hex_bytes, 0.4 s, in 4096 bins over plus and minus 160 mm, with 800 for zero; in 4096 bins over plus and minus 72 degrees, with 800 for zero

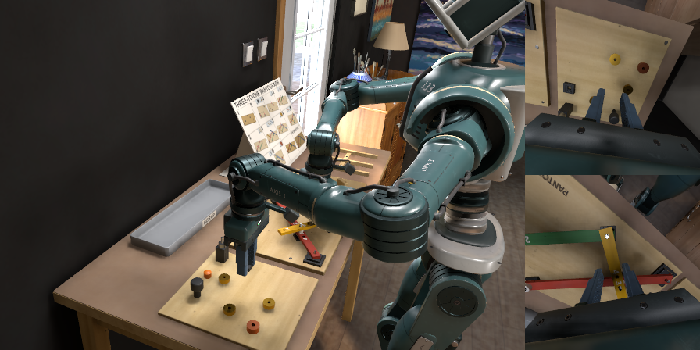R 162 585 989, 0 100 -1, 45 -1 -89, 34. L -9 544 718, 0 100 0, -39 0 -92, 28. Base. Camera 642, 2 43 90, 100 -4 0

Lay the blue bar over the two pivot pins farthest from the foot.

AE54266B38007F29E0ACB800800800800800800BF1800800800
